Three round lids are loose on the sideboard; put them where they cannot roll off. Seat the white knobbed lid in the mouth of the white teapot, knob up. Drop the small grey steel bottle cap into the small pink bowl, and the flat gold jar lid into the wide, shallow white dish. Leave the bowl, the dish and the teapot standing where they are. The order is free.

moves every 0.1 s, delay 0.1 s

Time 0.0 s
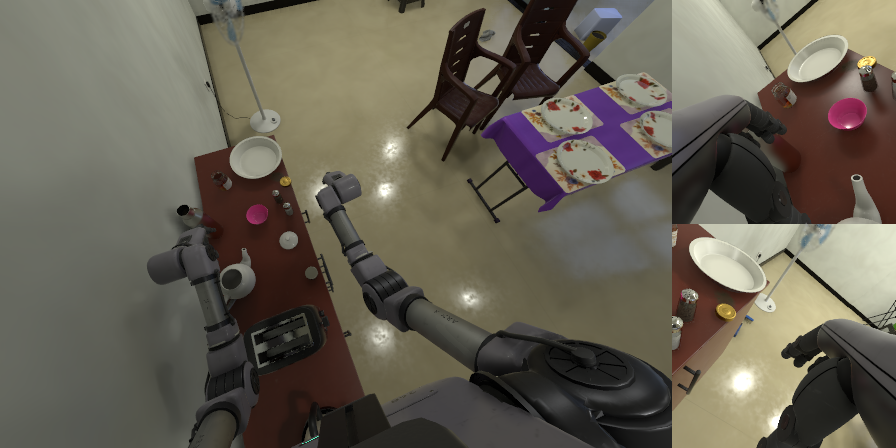C569 R490692354500600500465500594096t515488623i526605624m505606625r484606622l460602603e523637255 L390680297500600500535500406096t515512623i526395624m505394625r484394622l460398603e437647206

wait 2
Rr501490501l500498501
Rr504458494l505476507
Rr505437467l511447495
Rr504448447l512439467
Rr501476456l507460453
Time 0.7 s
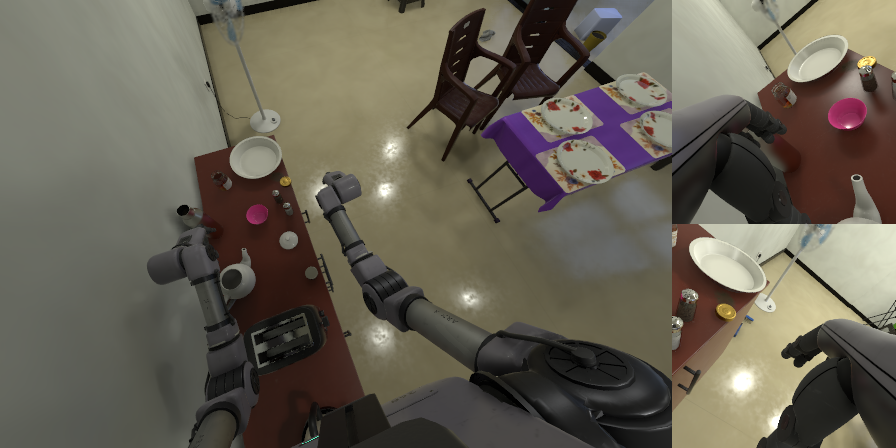C569 R490692354500600500465500594096t515488623i526605624m505606625r488564615l466576610e523638255 L390680297500600500535500406096t515512623i526395624m505394625r484394622l460398603e437647206

Rr500495478l502488465
Rr500499493l499501484
Rr500500495l500501494
B500498502
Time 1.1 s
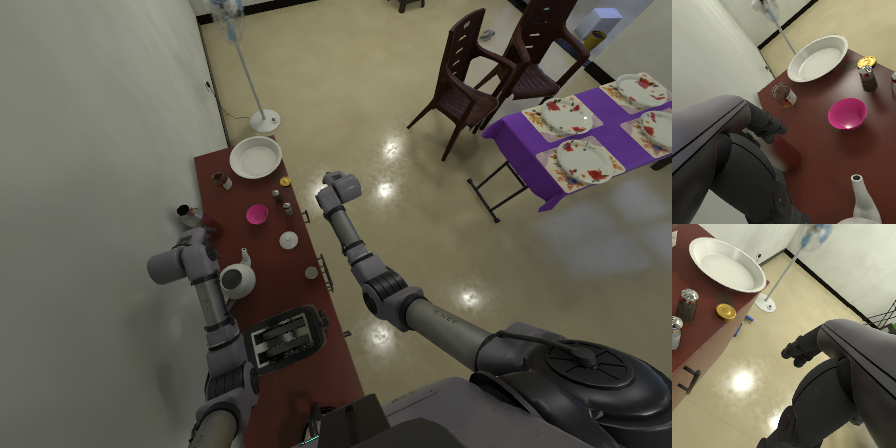C569 R490692354500600500465500594096t515488623i526605624m505606625r489539570l473537563e523637255 L390680297500600500535500406096t515512623i526395624m505394625r484394622l460398603e437647206

Rl500500498 B501494507
B503489514
B505483521
B507477527
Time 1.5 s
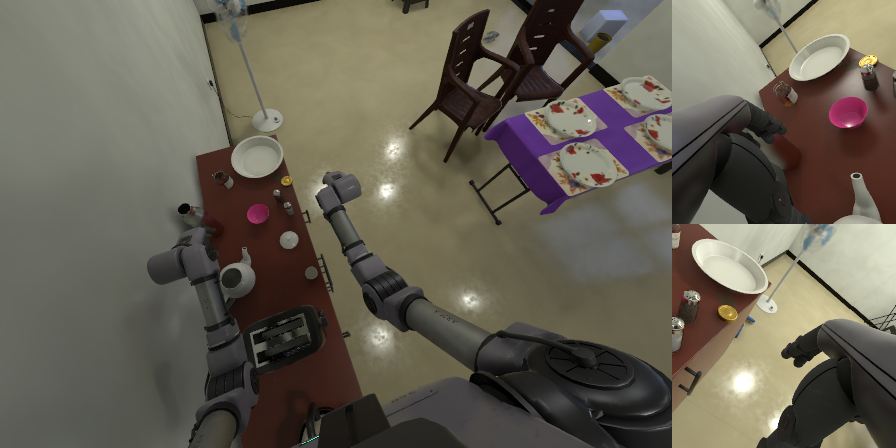C569 R499698363500600500464500593096t515488623i526605624m505606625r489540566l473538560e534643265 L400685305500600500536500407096t515512623i526395624m505394625r484394622l460398603e448652214

B508472534
B510467540
B511462546
B513457552
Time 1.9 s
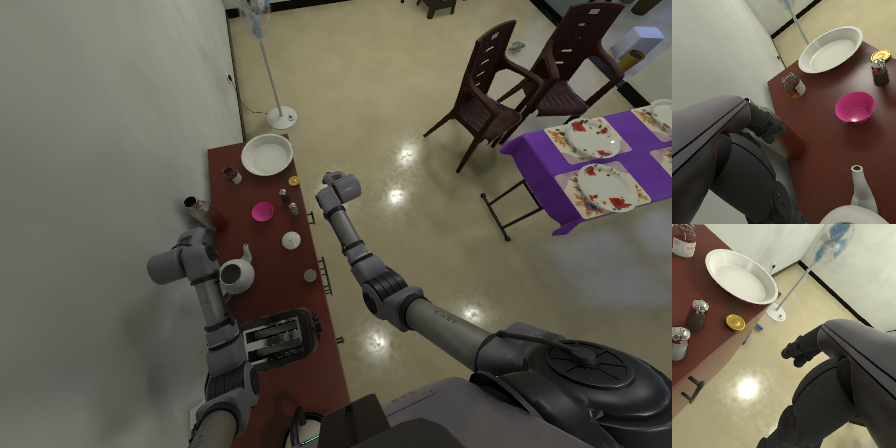C569 R494693356500600500464500593096t515488623i526605624m505606625r489540566l473538560e529638258 L396680298500600500536500407096t515512623i526395624m505394625r484394622l460398603e444647207

B515453558
B516450562
B517447566
B519443571
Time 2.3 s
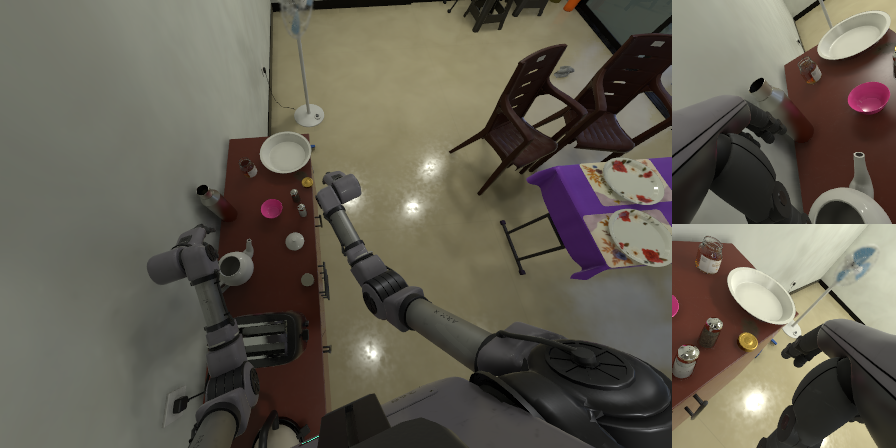C569 R489696358500600500463500593096t515488623i526605624m505606625r489540566l473538560e525641260 L391683299500600500537500407096t515512623i526395624m505394625r484394622l460398603e440650208

B520439575
B521437578
B522435580
B523434583
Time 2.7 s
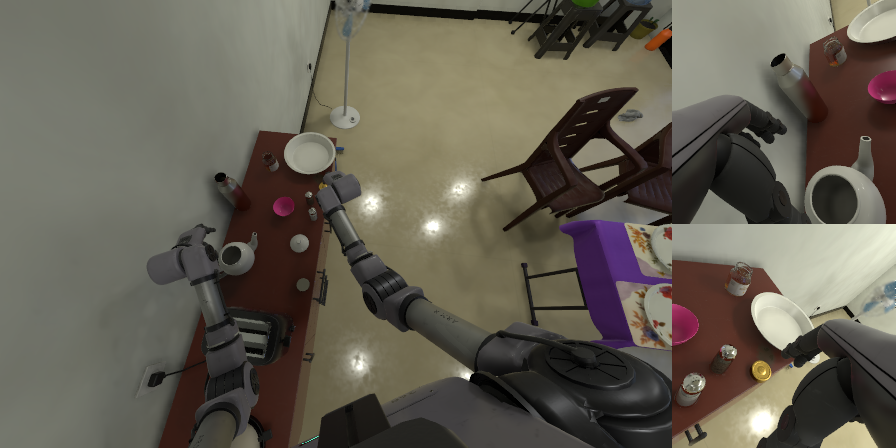C569 R496692359500600500462500592096t515488623i526605624m505606625r489540566l473538560e533637262 L399679299500600500538500408096t515512623i526395624m505394625r484394622l460398603e449646208

B523432585
B523432585
B524430586
B523431584
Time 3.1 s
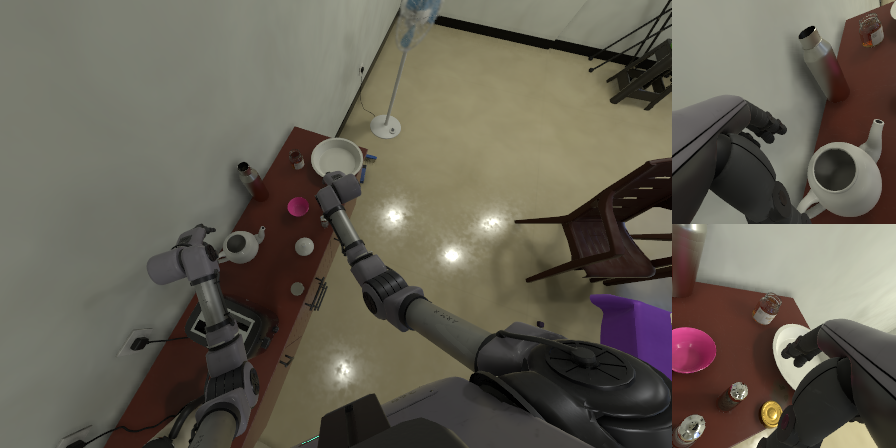C569 R493694359500600500462500592096t515488623i526605624m505606625r489540566l473538560e530639262 L396681299500600500538500408096t515512623i526395624m505394625r484394622l460398603e446648209

B523432585
B523433584
B522436579
B521436579
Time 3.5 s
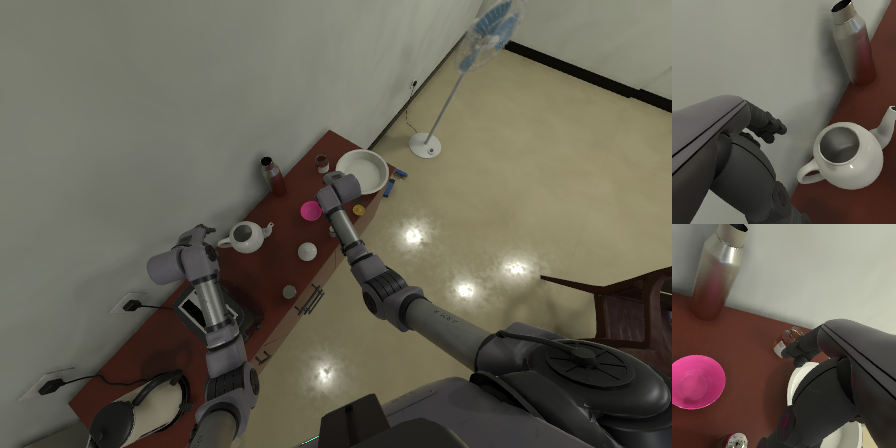C569 R491695360500600500462500593096t515488623i526605624m505606625r489540566l473538560e527640263 L394683301501600500538500407096t515512623i526395624m505394625r484394622l460398603e443650210

B520438577
B519443571
B518446567
B516449563
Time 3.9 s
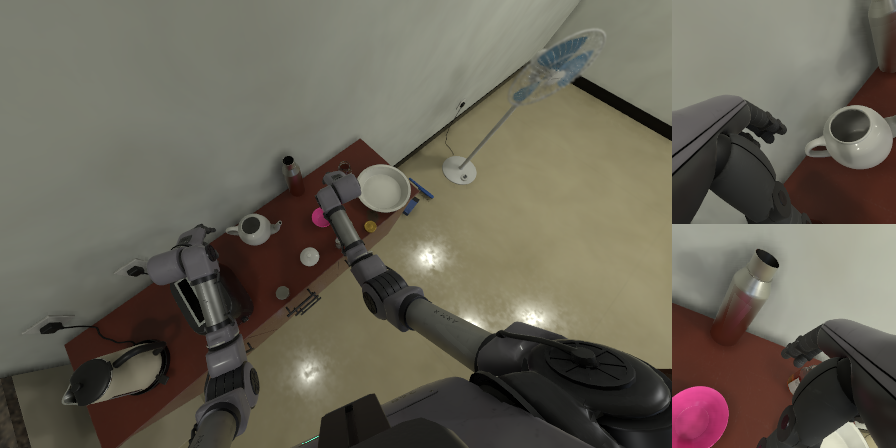C569 R493696359500600500462500593096t515488623i526605624m505606625r489540566l473538560e530641262 L396683299500600500538500407096t515512623i526395624m505394625r484394622l460398603e445650209

B515452560
B513458552
B511462546
B510466542
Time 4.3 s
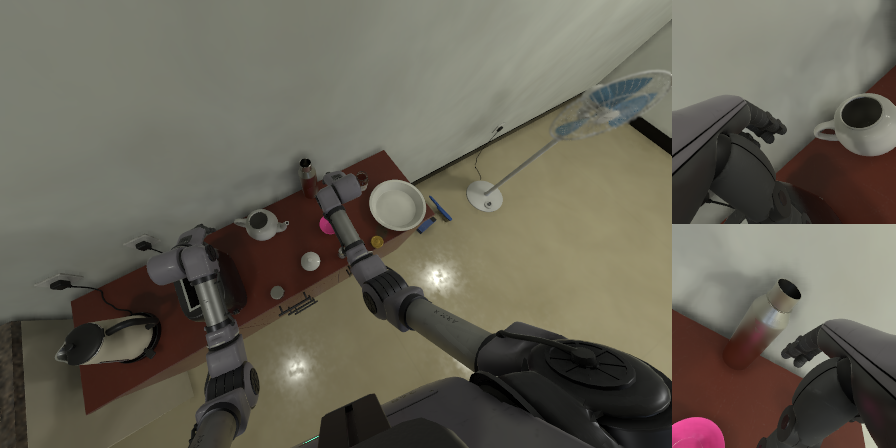C569 R496694357500600500463500593096t515488623i526605624m505606625r489540566l473538560e531639259 L398682298500600500537500407096t515512623i526395624m505394625r484394622l460398603e446649207

B509471536
B507477529
B505482522
B503487515
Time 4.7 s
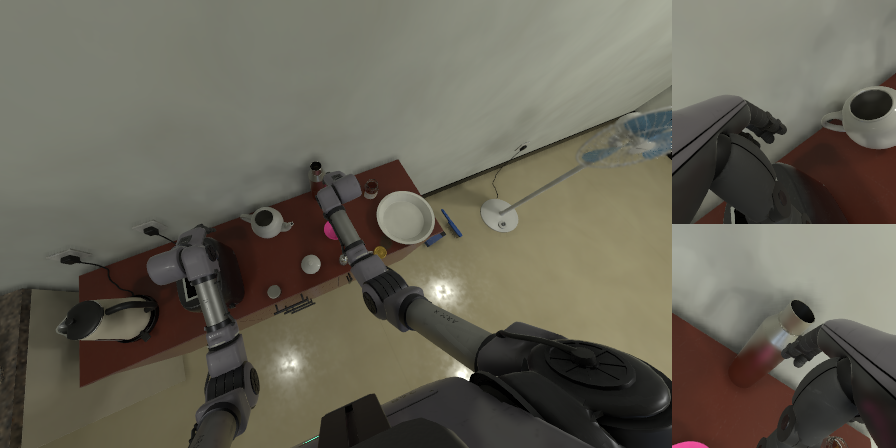C568 R496694361500600500464500593096t515488623i526605624m505606625r489540566l473538560e531639263 L398682303500600500536500407096t515512623i526395624m505394625r484394622l460398603e445649212

B501493508
hold
hold
hold
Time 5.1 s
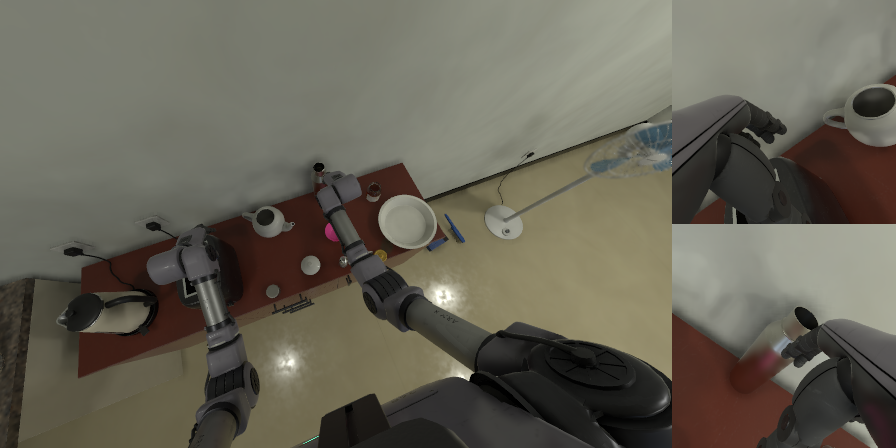C568 R495693360500600500464500593096t515488623i526605624m505606625r489540566l473538560e530638262 L397680303500600500536500407096t515512623i526395624m505394625r484394622l460398603e444647211

hold
hold
R509504492500495500500t500502501i500499501m500498500
R519509484500489500500t500505501i500495501m500495500
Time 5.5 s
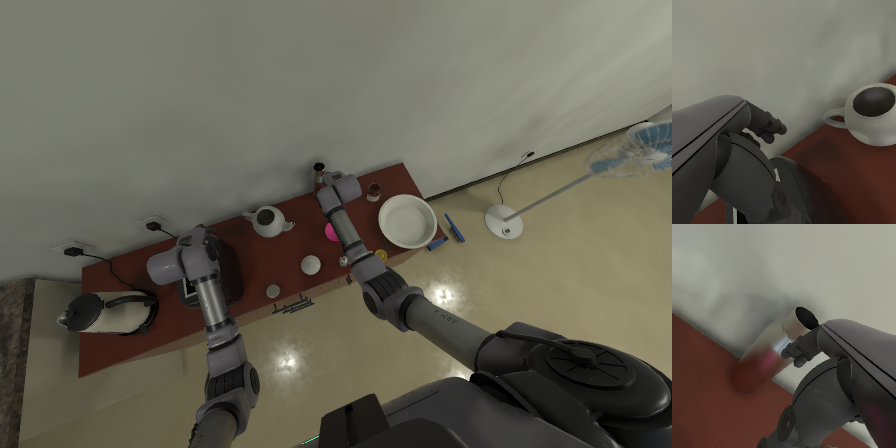C568 R496693360500600500462500592096t515488623i526605624m505606625r489540566l473538560e531639261 L397680303500600500536500407096t515512623i526395624m505394625r484394622l460398603e444647211

R528515476500485500500t500508501i499492501m500492500
R531516474500483500500t500510501i499491500m500490500
R532516472500483500500t500506500i499494499m500489500
R533515472499482500500t500505500m500495500
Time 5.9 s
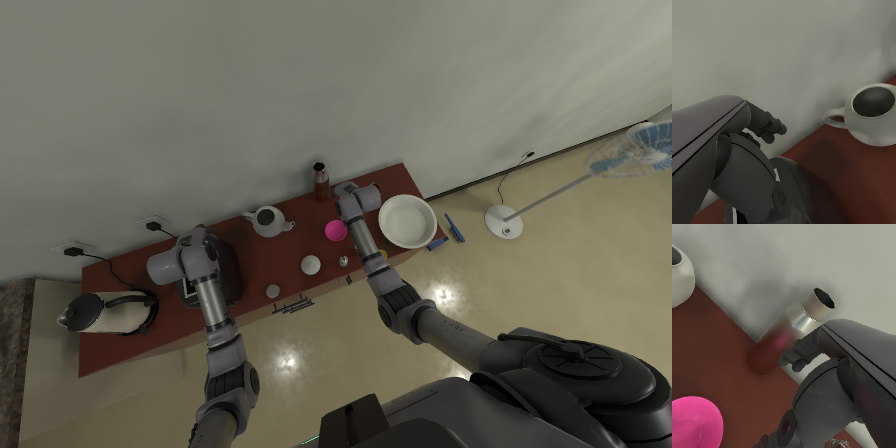C568 R508699350500600501444500583083t515497624i525594627m505597625r489540566l473538560e540644254 L397680303500600500536500407096t515512623i526395624m505394625r484394622l460398603e444647211

R534516472499481500500t500505500i500501499m500495500
R534516472499481500500i500498499m500498500
R534517471499482501500t500509501i500497500m500495500r500500499l500500499
R533517472500482501500t500501500i500500499m500499500l500500499
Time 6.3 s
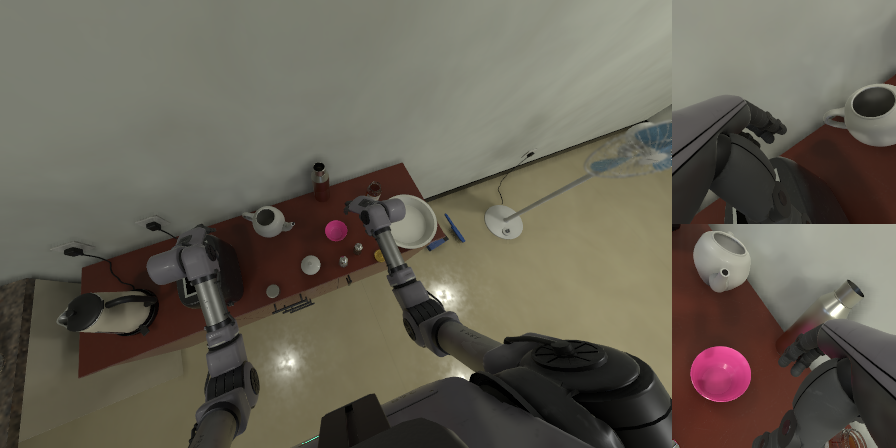C568 R522706338501600500423500564073t515503624i525591625m505591625r489540566l473538560e556649247 L397680303500600500536500407096t515512623i526395624m505394625r484394622l460398603e444647211

R534517472500482500500t500502500i500498500m500499500l500499500
R533516473499482500500t500497499i500501500m500502500l500500501
R533517472499482500500i500500501m500501500r500500501
R533518473499481500500t500498500
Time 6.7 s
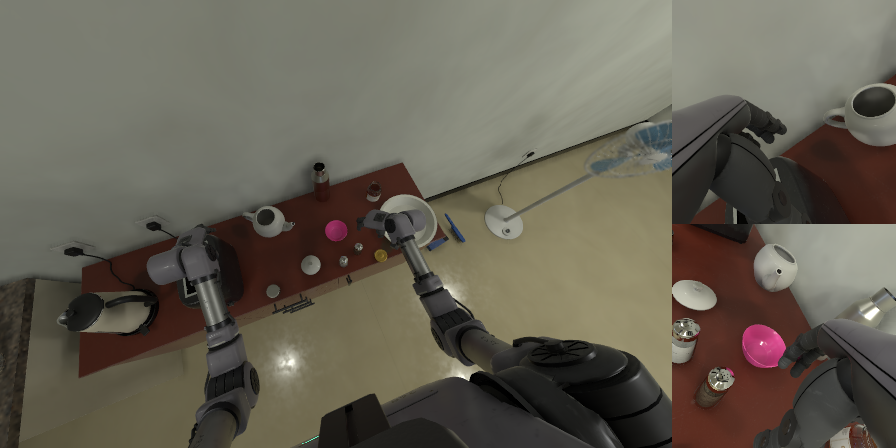C568 R536713326500600501409500541070t515505624i524590625m505590625r489540566l473537560e573650241 L397680303500600500536500407096t515512623i526395624m505394625r484394622l460398603e444647211

R529520476499482500500
R526522479499483500500
R520523482499484501500
R515523487500486501500i500500499
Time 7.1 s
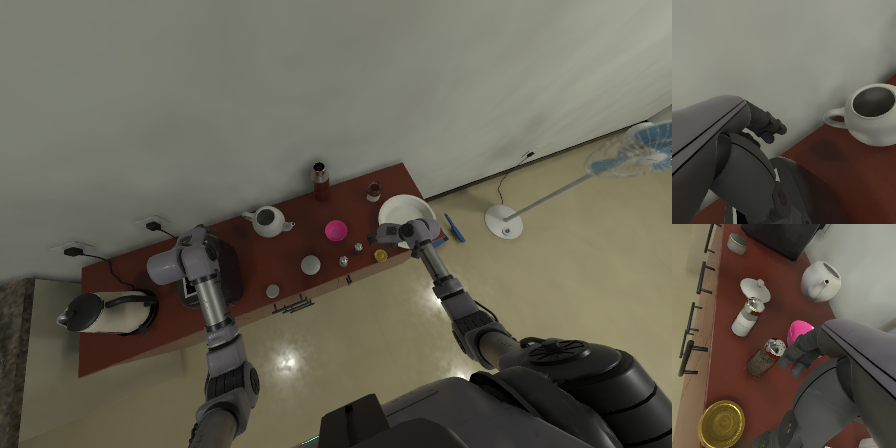C568 R548721316500600500401500516072t515503624i524591626m505590625r489540566l473538560e585648240 L397680303500600500536500407096t515512623i526395624m505394625r484394622l460398603e444647211

R509521493500488500500
R505519496500490499500
R501512498
hold
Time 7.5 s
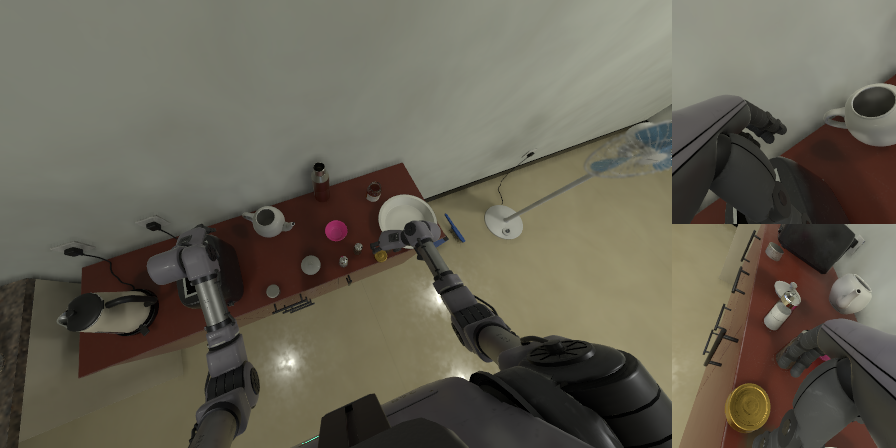C568 R552730313500600500400500499072t515503625i524590625m505590625r489540566l473538560e585647244 L397680303500600500536500407096t515512623i526395624m505394625r484394622l460398603e444647211

hold
hold
R499511498
R498522495
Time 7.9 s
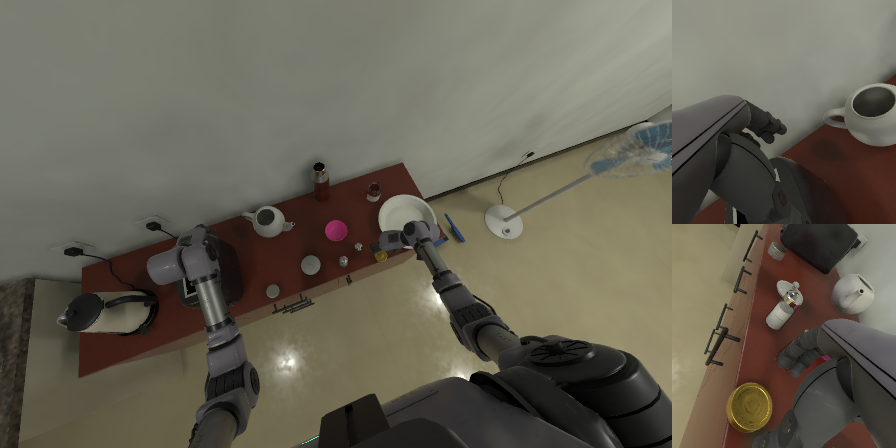C568 R552731313500600500400500499072t515503625i524591625m505590625r489540566l473538560e585647244 L397680303500600500536500407096t515512623i526395624m505394625r484394622l460398603e444647211

R498525496
R499524497
R500520499
R499516500
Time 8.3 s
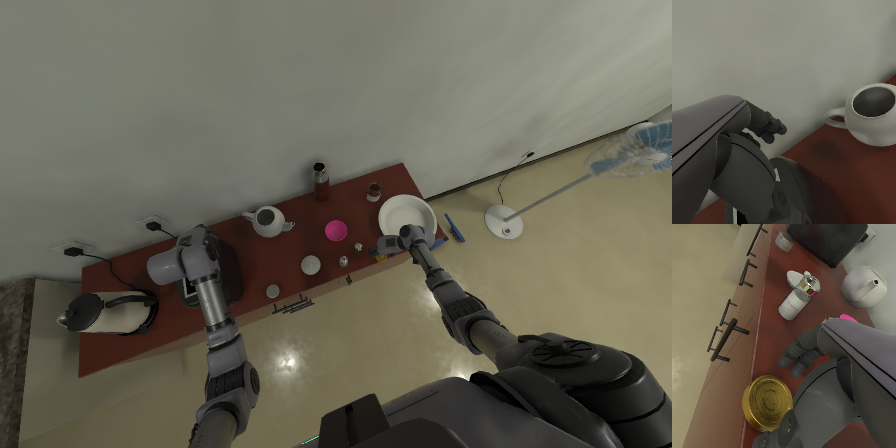C568 R551742311500600500400500499072t515503625i524591625m505590625r489540566l473538560e580648248 L397680303500600500536500407096t515512623i526395624m505394625r484394622l460398603e444647211

R499509500
hold
hold
hold
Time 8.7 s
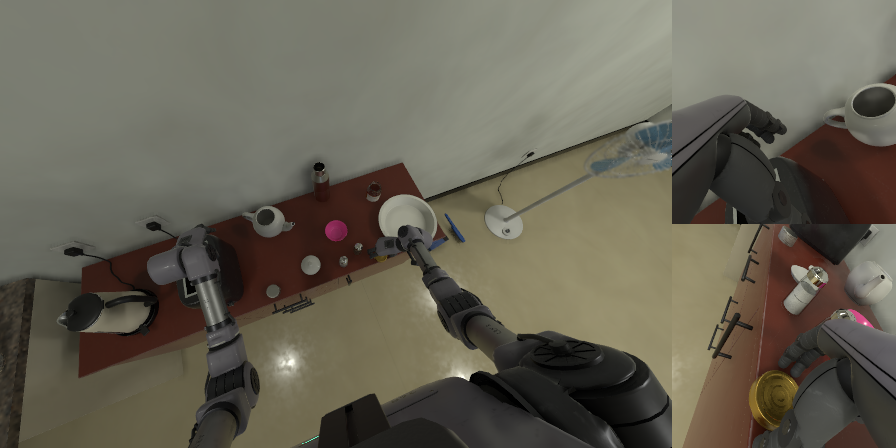C568 R551745311500600500400500499072t515503625i524591625m505590625r489540566l473538560e578647251 L397680303500600500536500407096t515512623i526395624m505394625r484394622l460398603e444647211

R500490501
R500480502
R501475504
R500474508
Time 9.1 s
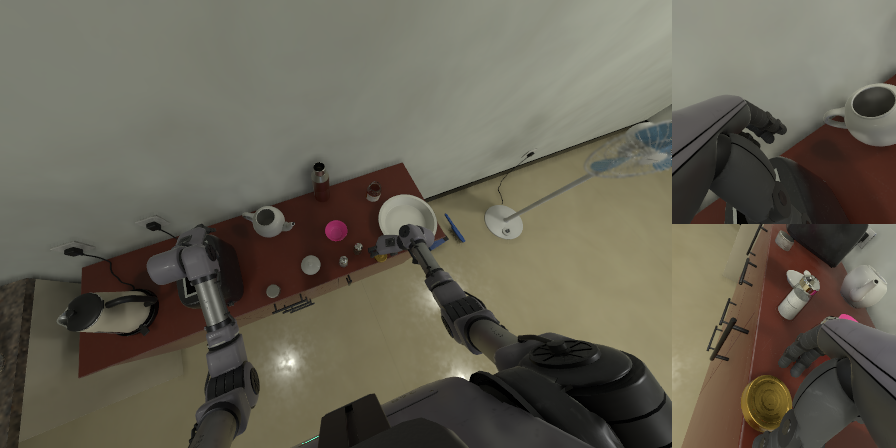C568 R551739312500600500400500499072t515503625i524591625m505590625r489540566l473538560e580648248 L397680303500600500536500407096t515512623i526395624m505394625r484394622l460398603e444647211

R500478513
R500486516
R500493511
hold
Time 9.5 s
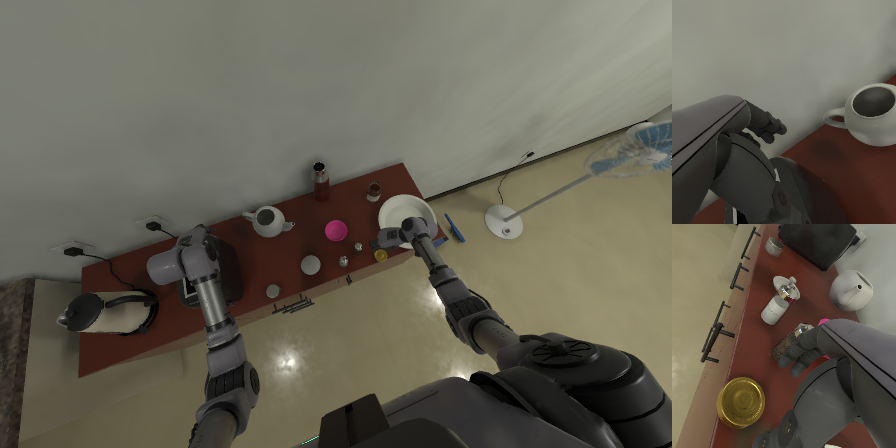C568 R551731317500600501400500499072t515503625i524591625m505590625r489540566l473538560e582647248 L397680303500600500536500407096t515512623i526395624m505394625r484394622l460398603e444647211

hold
R500500500
R500501499
R500509492
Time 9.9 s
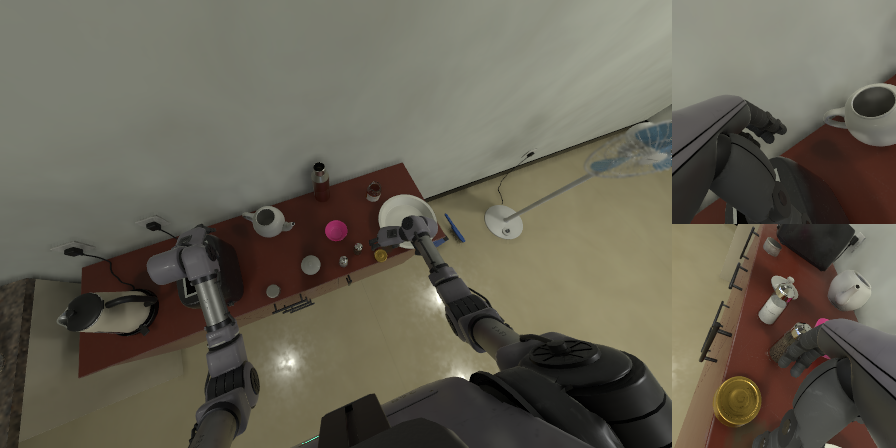C568 R551731317500600500400500499072t515503625i524591625m505590625r489540566l473538560e582647249 L397680303500600500536500407096t515512623i526395624m505394625r484394622l460398603e444647211

R500518484
R500523484
R500524489
R500521495
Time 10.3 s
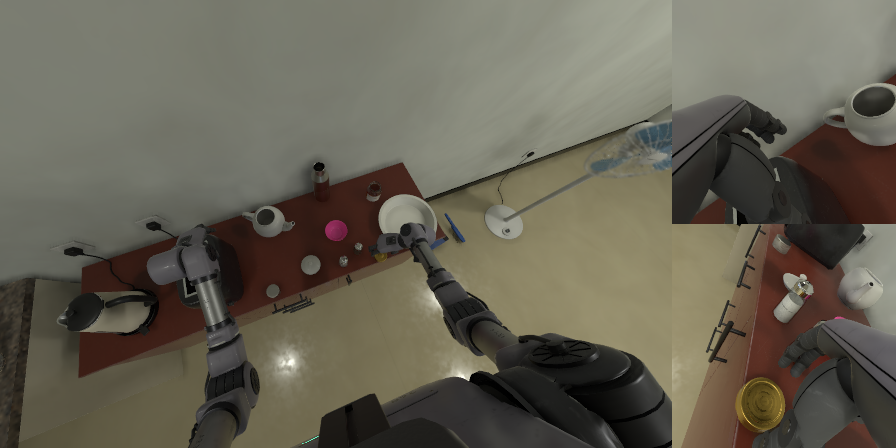C568 R551739312500600500400500499072t515503625i524591625m505590625r489540566l473538560e581648247 L397680303500600500536500407096t515512623i526395624m505394625r484394622l460398603e444647211

R500517497
R500510499
hold
hold
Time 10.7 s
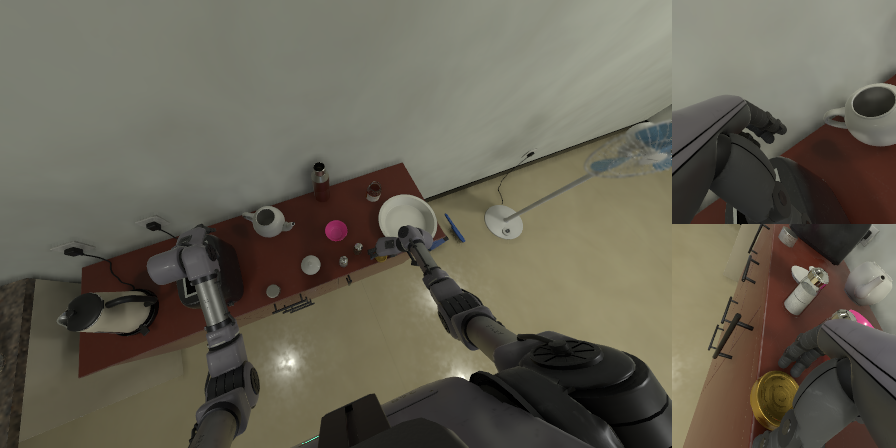C568 R551745311500600500400500499072t515503625i524591625m505590625r489540566l473538560e578648250 L397680303500600500536500407096t515512623i526395624m505394625r484394622l460398603e444647211

hold
Rt500503500i500495500m500497500
Rt500504500i499494500m500495500
Rt500504500i499494500m500495500
Rt500504500i499494500m500495500
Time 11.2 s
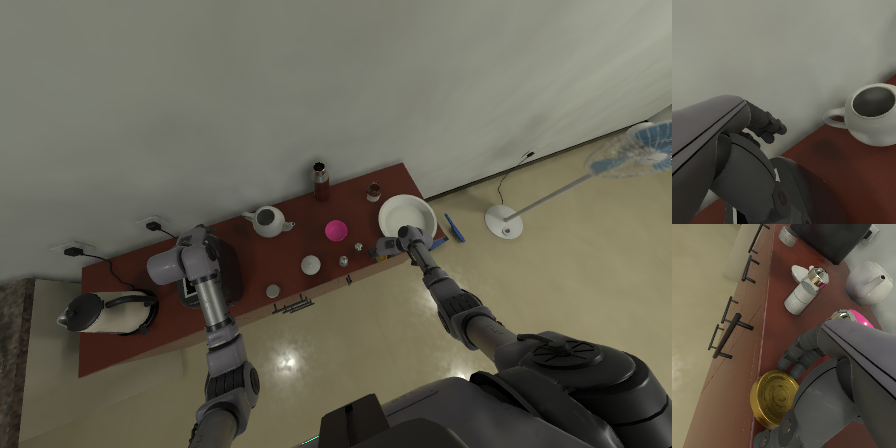C568 R551745311500600500400500499065t515506625i524586625m505587625r489540566l473538560e578648250 L397680303500600500536500407096t515512623i526395624m505394625r484394622l460398603e444647211

Rt500504500i499494500m500495500
Rt500504500i499495500m500495500
Rt500504500i500495500m500495500
Rt500504500i500495500m500495500
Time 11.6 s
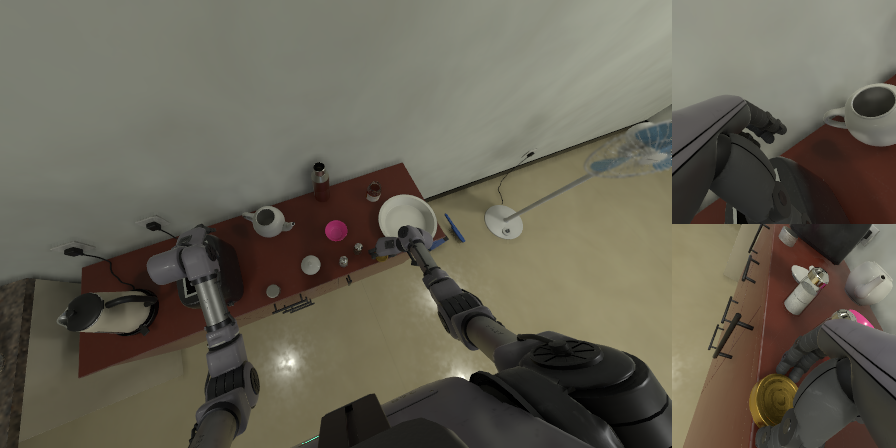C568 R551745311500600500400500499056t515510625i523580625m505581625r489540566l473538560e578648250 L397680303500600500536500407096t515512623i526395624m505394625r484394622l460398603e444647211

Rt500501500i500500501m500499500
Rt500508499i500498500m500498499r500500498l500500499
Rt501515499i500495500m500495499r500500497l500500497
Rt501518498i499492499m500492498
R500495500500501500500r500500497
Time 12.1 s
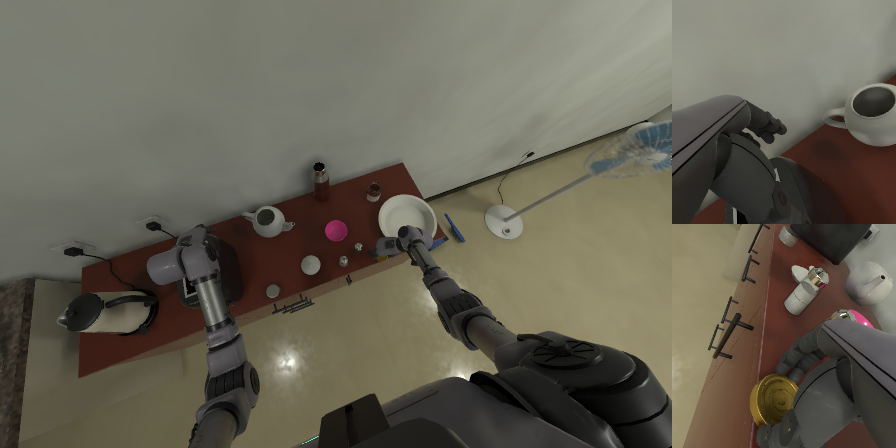C568 R551745311500600500400500499053t515512624i523579626m505580625r489540564l473538558e578648250 L397680303500600500536500407096t515512623i526395624m505394625r484394622l460398603e444647211

R501484501500503500500t501518498i499489498m500489498r500500497l500500498
R504473504500507500500l500500498
R507466510500512500500r500500497l500500498
R512467516500515501500i499491499l500500498
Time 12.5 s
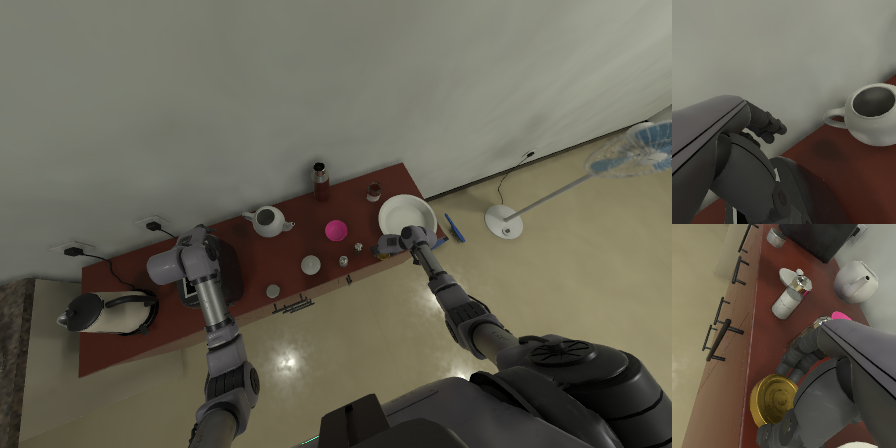C568 R552736312501600500400501507052t515511624i523578625m505579625r489540561l473538556e582648245 L397680303500600500536500407096t515512623i526395624m505394625r484394622l460398603e444647211

R516473522500517501500r500501497l500500498
R520482526500518500500
R521491528500518500500r500501498l500501498
R523496530500519500500
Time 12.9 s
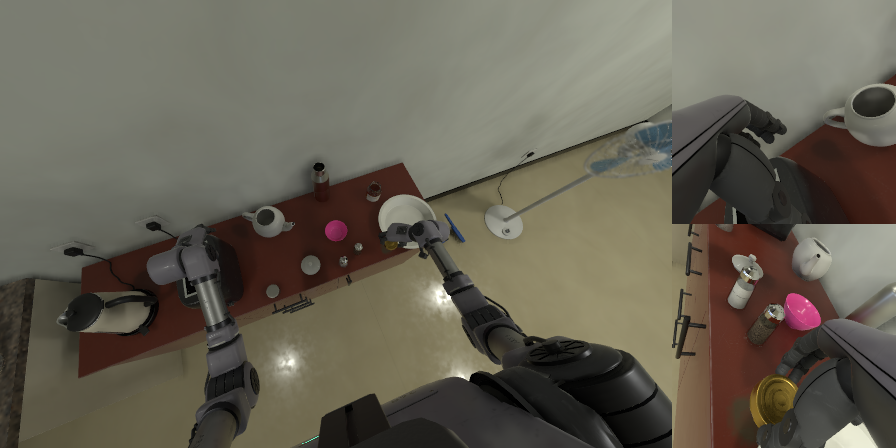C568 R560726323500600500406500535052t515511624i523578625m505579625r488541558l473538553e592645244 L397680303500600500536500407096t515512623i526395624m505394625r484394622l460398603e444647211

R524498530500518500500r500501498
R523500530501518500500
R522501530501518500500r500501499l500501499
R521502527500516500500
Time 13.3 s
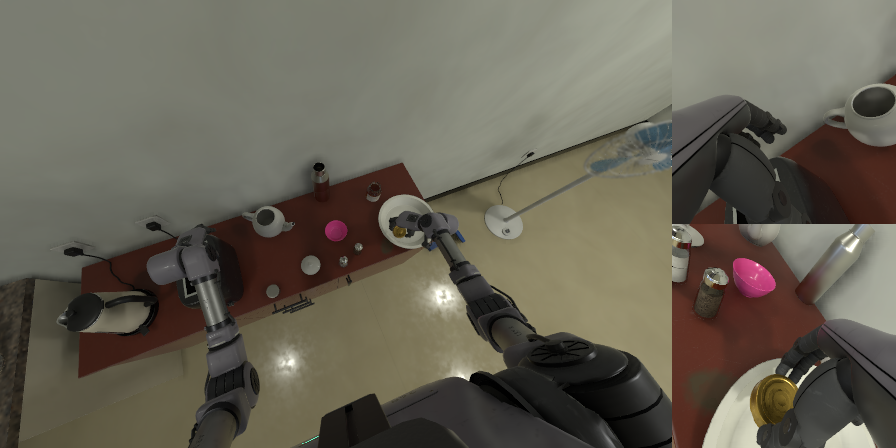C568 R569726335500600500417500556052t515511624i523578625m505579625r488542556l473539552e594643250 L397680303500600500536500407096t515512623i526395624m505394625r484394622l460398603e444647211

R519503524500515500500
R514504519501513499500
R509506513501511499500
R505506507500507500500
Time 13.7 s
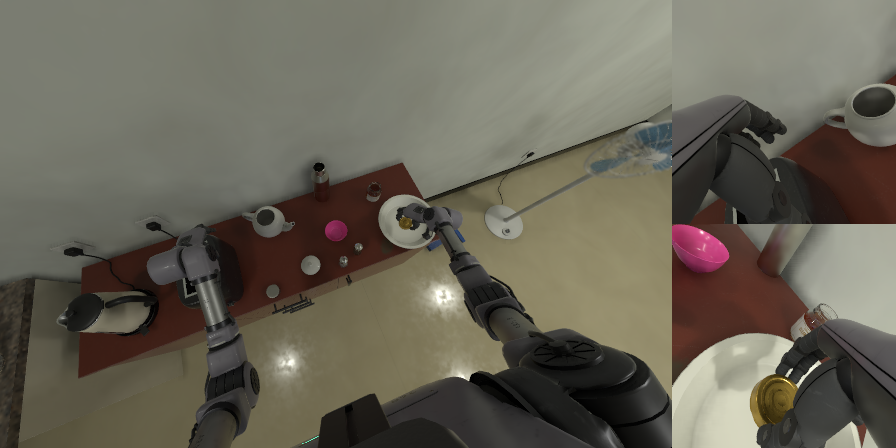C568 R576727344500600500431500572052t515511624i523578625m505579625r488542556l472539551e593642256 L397680303500600500536500407096t515512623i526395624m505394625r484394622l460398603e444647211

R502503503500503500500
R501501500
hold
hold
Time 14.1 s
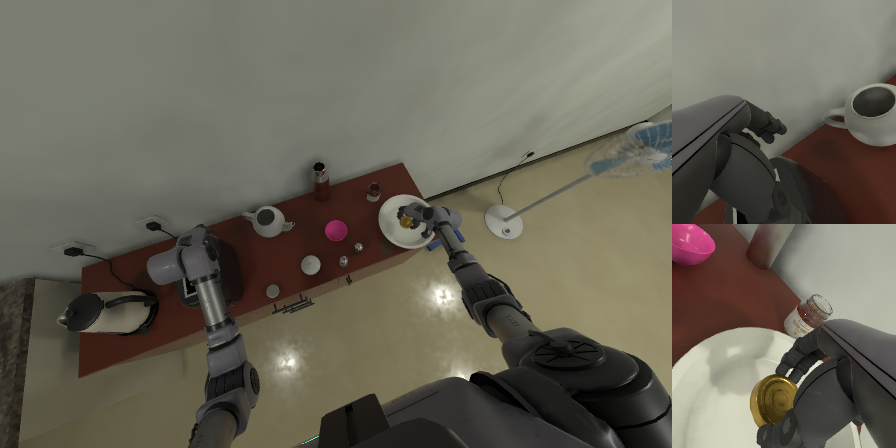C568 R577729345499600500435500576052t515511624i523578625m505579625r488542556l472539551e591642258 L397680303500600500536500407096t515512623i526395624m505394625r484394622l460398603e444647211

B499498500
B496493500
B494489500
hold
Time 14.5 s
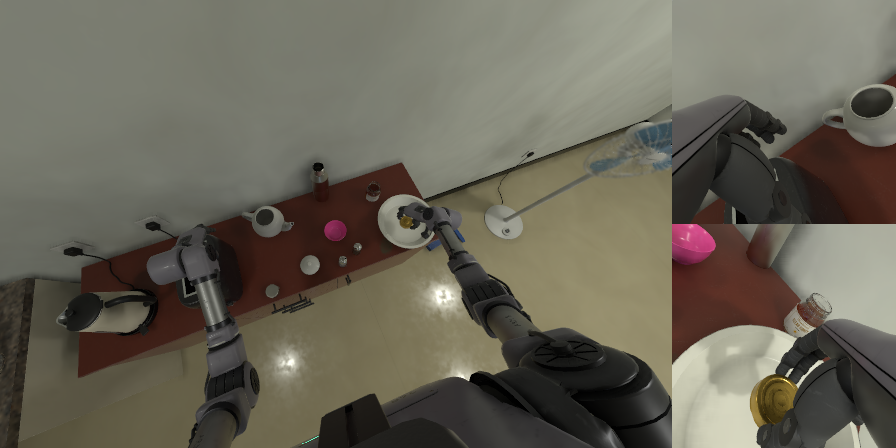C569 R578731342500600500435500576052t515511624i523578625m505579625r488542556l472539551e591644255 L397683301500600500535500406096t515512623i526395624m505394625r484394622l460398603e443650209

hold
hold
hold
hold
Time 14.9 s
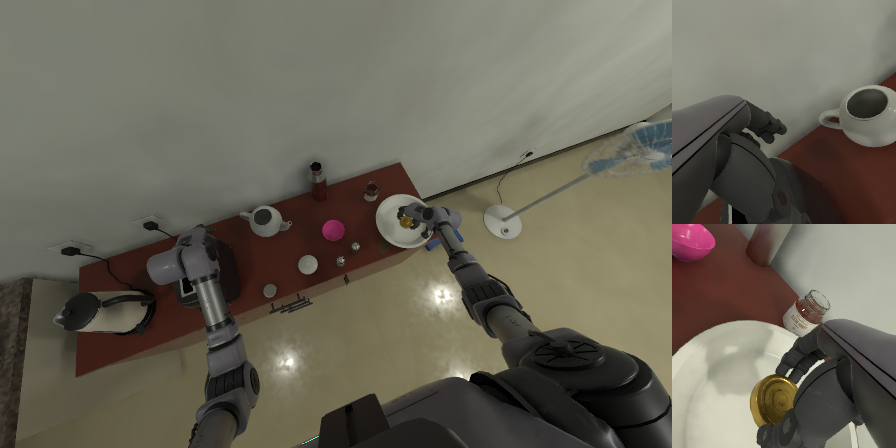C569 R577730341500600500435500576052t515511624i523578625m505579625r488542556l472539551e590643253 L396682300500600500534500406096t515512623i526395624m505394625r484394622l460398603e442649209

hold
R499510500
R499520501
R499526502
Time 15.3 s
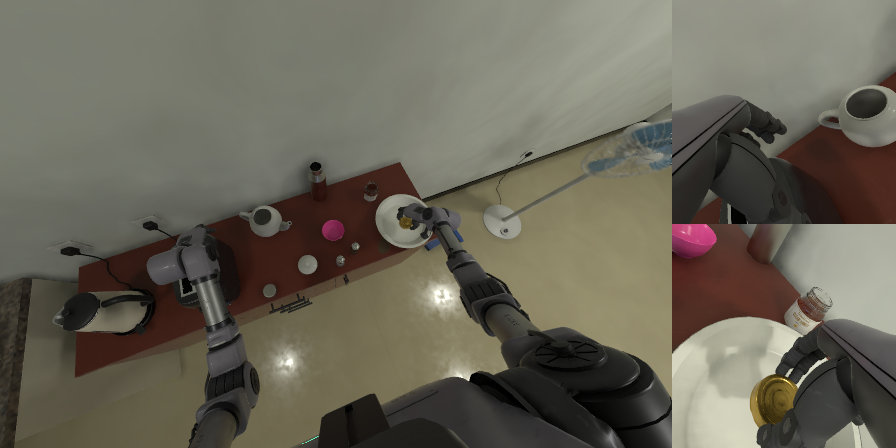C569 R577735341499600500435500576052t515511624i523578625m505579625r488542556l472539551e588643256 L396682300500600500534500406096t515512623i526395624m505394625r484394622l460398603e442649209

R500526501
R500523500
R500518500
R500509501500500499500
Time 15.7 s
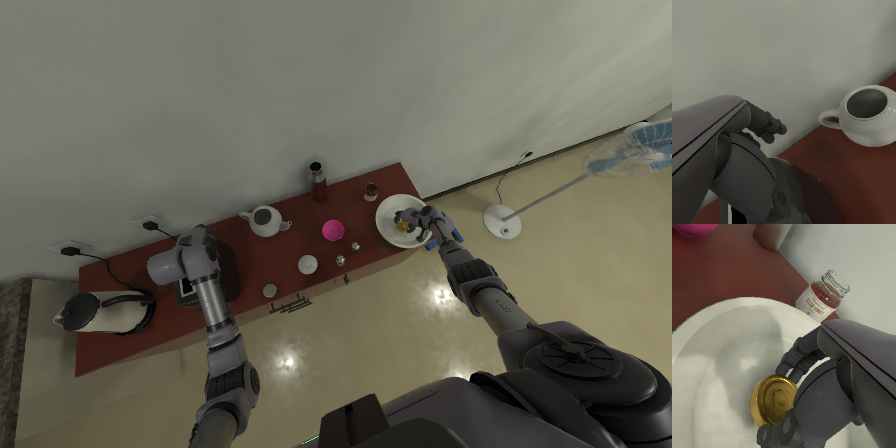C569 R577744341499600500435500576052t515511624i523578625m505579625r488542556l472539551e582640266 L396682300500600500534500406096t515512623i526395624m505394625r484394622l460398603e442649209

hold
hold
hold
R500500500t501514499i500493499m500493499r500501500l500501500
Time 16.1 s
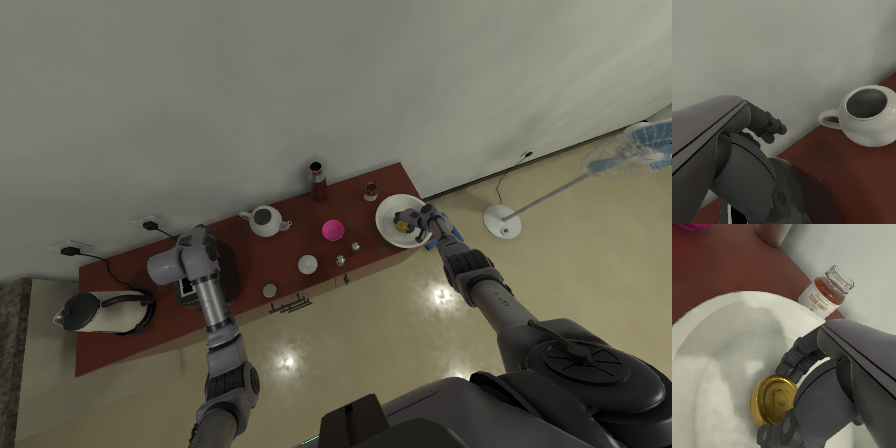C569 R577745341500600500435500576052t515511624i523578625m505579625r488542556l472539551e580638271 L396682300500600500534500406096t515512623i526395624m505394625r484394622l460398603e442649209

Rt500505500i500498500m500498500r500501500
Rt500499500i500501500m500501500r500499500l500499500
Rr500499500l500499500
Rt500499500i500501500m500501500
Ri500501500m500501500
Rt500497500i500503500m500503500
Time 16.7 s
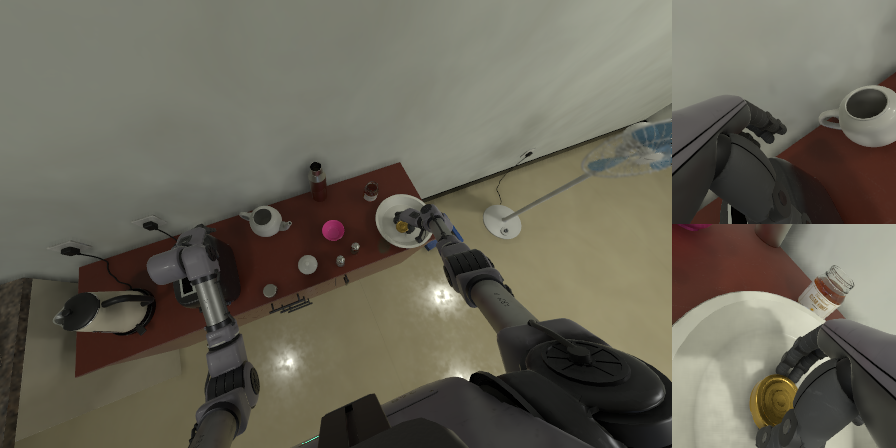C569 R577745341500600500435500576056t515509625i523579625m505581626r488542556l472539551e580638271 L396682300500600500534500406096t515512623i526395624m505394625r484394622l460398603e442649209

Rt500494500i501508500m500507500r500499503l500499502
Rt500496500r500499505l500499505
Rt500499500r500500507l500499506
R500499500r500499506l500499505 L500498500
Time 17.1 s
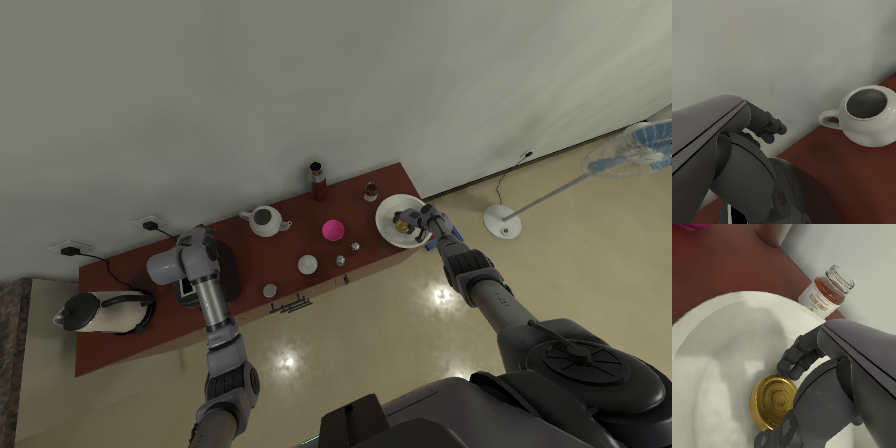C569 R577745341500600500435500576066t515505625i524586626m505587626r488541558l473538553e580638271 L396682300500600500534500406096t515512623i526395624m505394625r484394622l460398603e442649209

R500490500r500499505l500500503 L500489500
R500479499l500500502 L500478500
R497468495 L500475499
R494460492r500500501 L500477500
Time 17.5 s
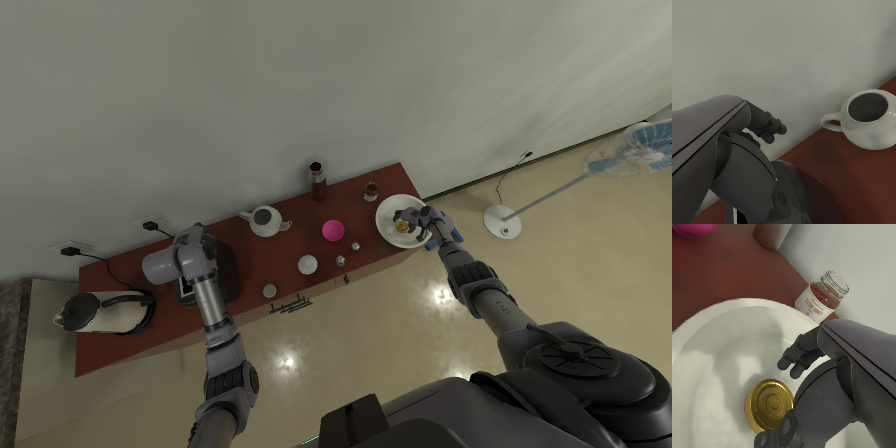C569 R577741341500600500435500576067t515506625i524587625m505588626r489540565l473538559e584642262 L396677300500600500534500406096t515512623i526395624m505394625r484394622l460398603e442649209

R489460486 L500486500
R485465481 L500495500
R483473479
R484481480
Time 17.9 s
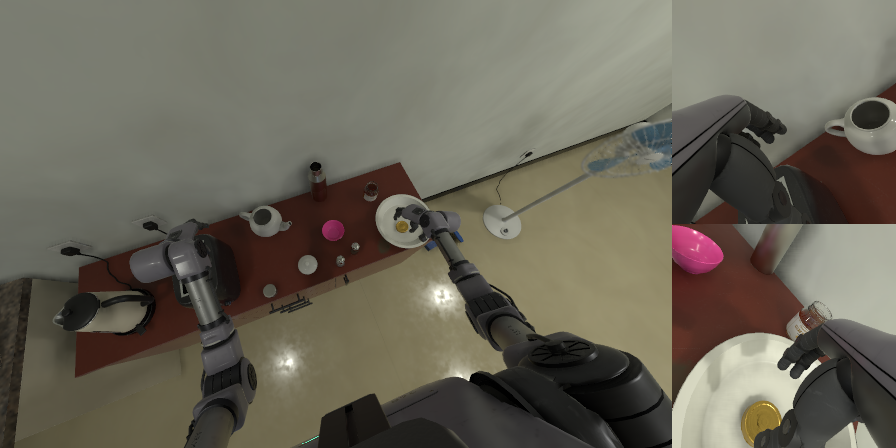C569 R573724335501600500435500576067t515506625i524587625m505588626r489540566l473538559e593645244 L396671300500600500534500406096t515512623i526395624m505394625r484394622l460398603e441648211

R489489487
R496497494
hold
hold
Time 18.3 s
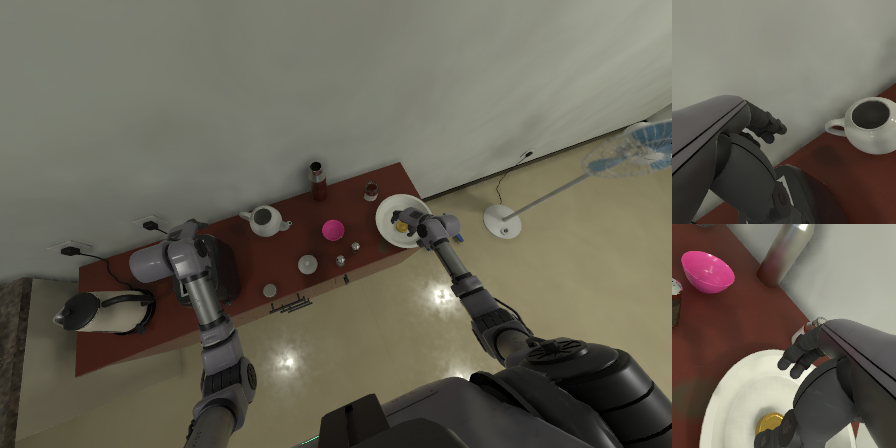C569 R568719330500600500435500576067t515506625i524587625m505588626r489540566l473538559e594646236 L396671300500600500534500406096t515512623i526395624m505394625r484394622l460398603e441648211

hold
B500504507
B500512519
B500521534
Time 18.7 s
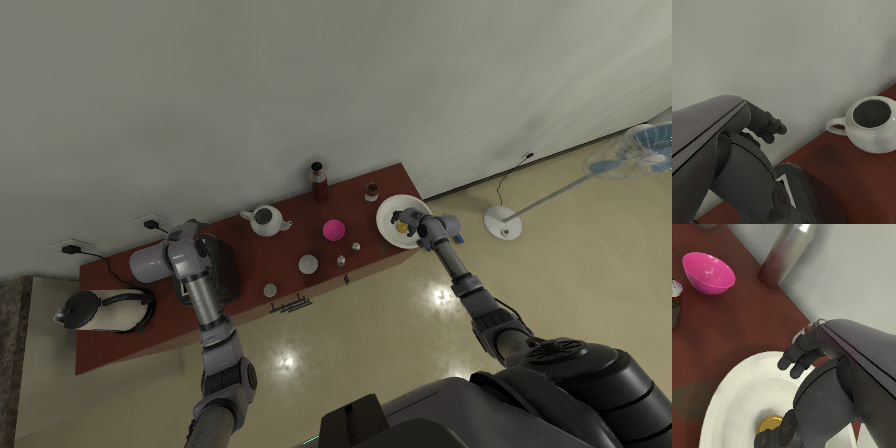C569 R567719330500600500435500576067t515506625i524587625m505588626r489540566l473538559e594646236 L395671299500600500535500406096t515512623i526395624m505394625r484394622l460398603e441648211

B500529547
R498500500 B500535558
B499539566
B498543572
